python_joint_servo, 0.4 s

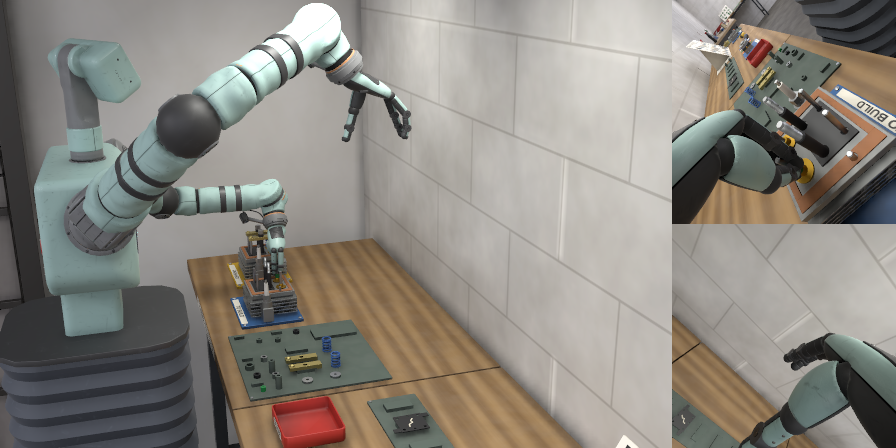R joints 130 79 -96 89 -106 95 -172, 481 -284 1465, 0 0 -100, 100 0 0, 81, tips 13 -10 103, 18 89 104, 3 90 105. L joints 21 55 -15 74 128 -106 -55, 408 394 977, 0 0 -100, -2 100 0, 0, tips 12 -35 104, 20 -40 105, 5 -40 102. Torso joints 405. Base. Camera 85 -1640 1756, 22 93 -30, 97 -24 -3
right.servo_j([2.265, 1.373, -1.670, 1.545, -1.844, 1.652, -3.009])
right.gripper.move(0.081)
right.move_thumb(0.013, -0.010, 0.103)
right.move_index(0.018, 0.089, 0.104)
right.move_middle(0.003, 0.090, 0.105)
left.servo_j([0.374, 0.959, -0.255, 1.293, 2.232, -1.852, -0.961])
left.gripper.move(0.000)
left.move_thumb(0.012, -0.035, 0.104)
left.move_index(0.020, -0.040, 0.105)
left.move_middle(0.005, -0.040, 0.102)
torso.move(0.405)
base.move(0.000, 0.000, 0.000)

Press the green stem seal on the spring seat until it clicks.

right.servo_j([2.267, 1.378, -1.670, 1.549, -1.844, 1.654, -3.011])
left.servo_j([0.379, 1.021, -0.257, 1.382, 2.295, -1.866, -0.875])
left.gripper.move(0.010)
left.move_thumb(0.013, -0.026, 0.105)
left.move_index(0.021, -0.052, 0.106)
left.move_middle(0.005, -0.054, 0.106)
